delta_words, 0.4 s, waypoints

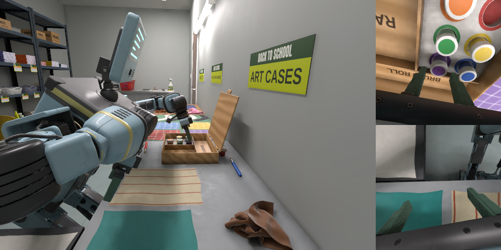R -219 308 513, -43 89 -13, -26 1 97, 110. L 13 333 1081, 30 95 3, -7 -1 100, 47. Base. Camera 398, 0 23 97, 100 -2 0

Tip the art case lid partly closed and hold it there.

R right 1 L up 48 B500500500
